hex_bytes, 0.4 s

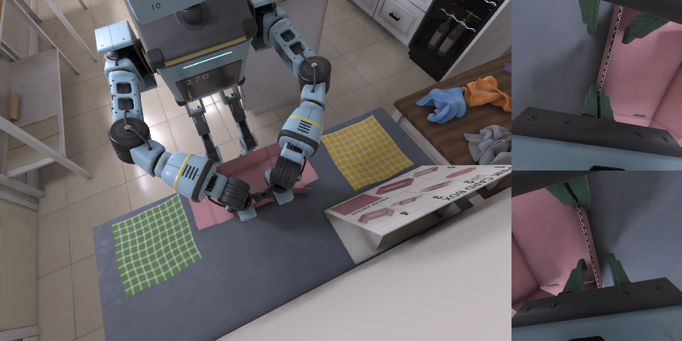R -71 778 248, 10 99 12, 40 7 -91, 40. L 15 778 287, -15 99 1, -39 -7 92, 2. Base. Camera 819, -5 89 45, 100 6 0

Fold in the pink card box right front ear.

8007FD805800800800D73800800800800800800FF0800800800
